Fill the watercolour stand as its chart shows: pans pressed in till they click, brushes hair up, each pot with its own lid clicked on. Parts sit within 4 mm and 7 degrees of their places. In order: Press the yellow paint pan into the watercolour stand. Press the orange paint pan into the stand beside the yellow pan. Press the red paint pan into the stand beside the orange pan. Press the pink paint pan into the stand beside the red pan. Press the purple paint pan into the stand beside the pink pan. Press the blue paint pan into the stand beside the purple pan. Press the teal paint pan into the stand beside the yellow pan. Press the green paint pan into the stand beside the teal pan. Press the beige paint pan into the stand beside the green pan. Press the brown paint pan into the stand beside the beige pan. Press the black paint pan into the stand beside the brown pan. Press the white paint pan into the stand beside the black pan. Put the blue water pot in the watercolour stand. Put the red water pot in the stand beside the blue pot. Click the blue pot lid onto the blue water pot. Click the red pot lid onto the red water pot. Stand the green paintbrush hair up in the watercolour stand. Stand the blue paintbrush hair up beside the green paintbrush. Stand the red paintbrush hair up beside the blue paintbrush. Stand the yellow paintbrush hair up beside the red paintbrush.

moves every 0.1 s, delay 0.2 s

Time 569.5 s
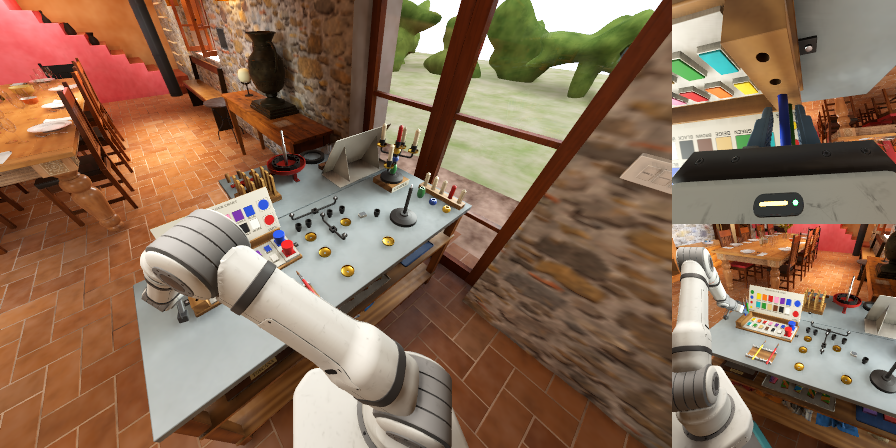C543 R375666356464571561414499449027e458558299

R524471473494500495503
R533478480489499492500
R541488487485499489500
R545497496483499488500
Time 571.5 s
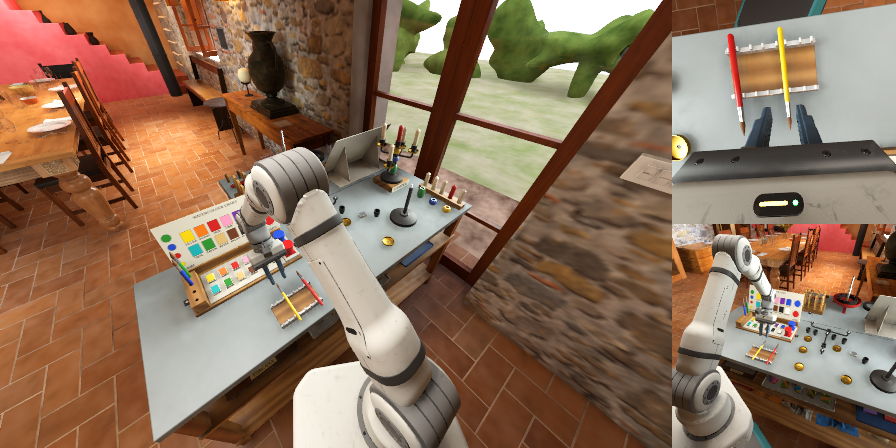C543 R456667358529589465421502439030e484551328

R539511509484499488500
R529511506488499491500
R517511503492499494500
R506506501496499497500
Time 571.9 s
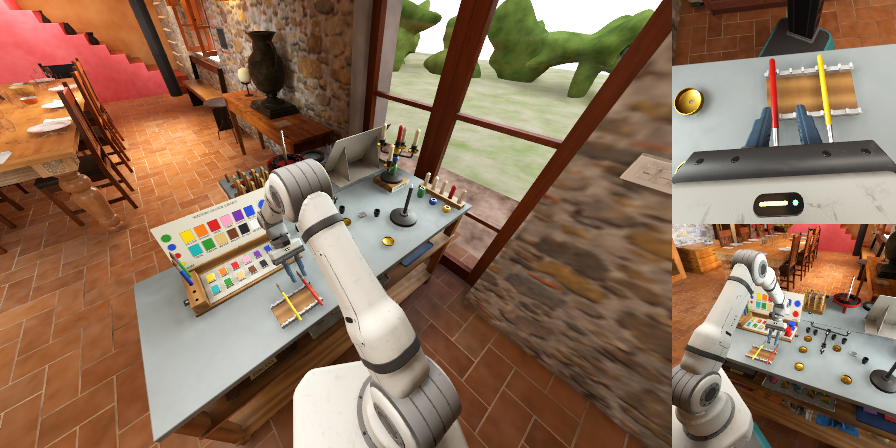C543 R471671362542574447422500438030e485562339

R502502500
hold
hold
R503506496
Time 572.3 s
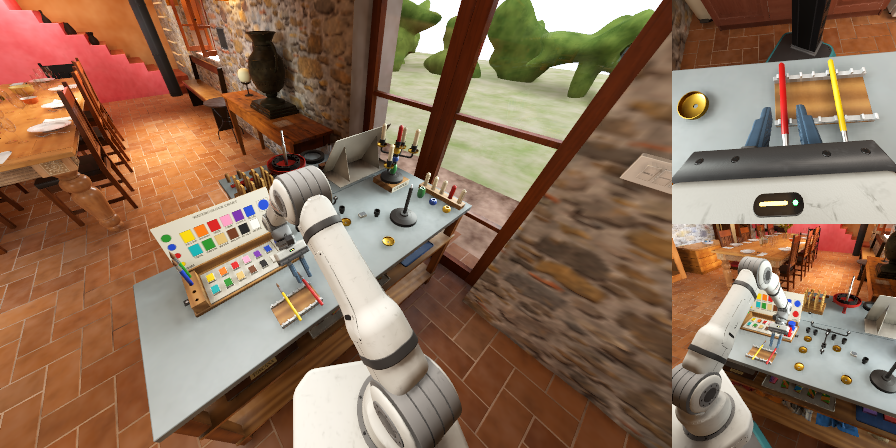C543 R473673362544571445422500437030e485565341

R507512491
R511517487500501500500
R512519485
R510517487
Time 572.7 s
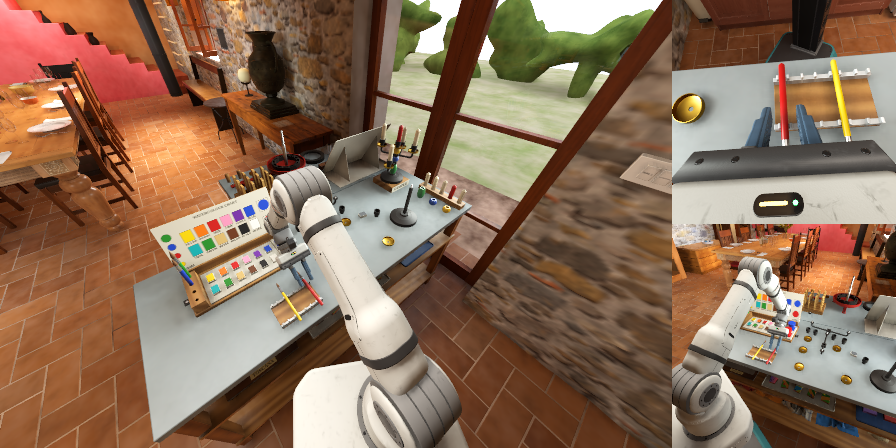C543 R475677359544571445422500437030e485565342

R507511492
R503505496
hold
hold
